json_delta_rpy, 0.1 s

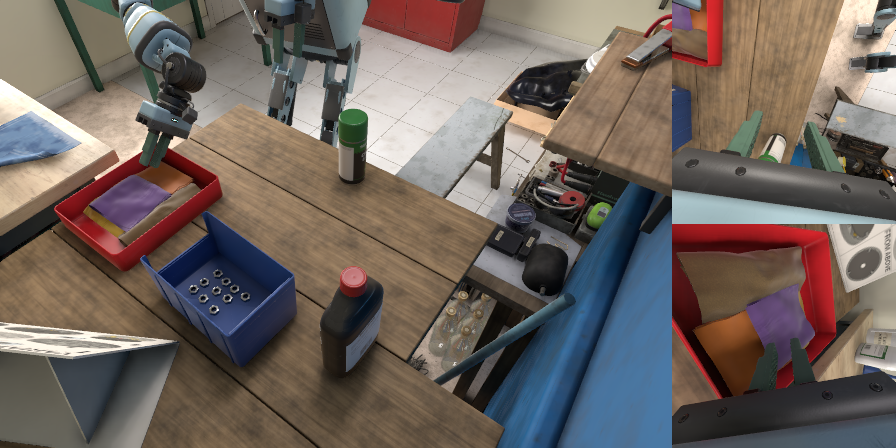R 716 -45 89, 70 -18 -69, 66 -20 72, 18. L 434 179 244, 20 -6 -98, -94 26 -21, 54. Base. Camera 1281 628 750, -61 -24 -75, -36 93 -1

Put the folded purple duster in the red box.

{"right": {"position": {"x": -3.9, "y": 0.5, "z": 4.1}, "rotation": {"roll": 0.0, "pitch": 0.2, "yaw": 0.0}}}
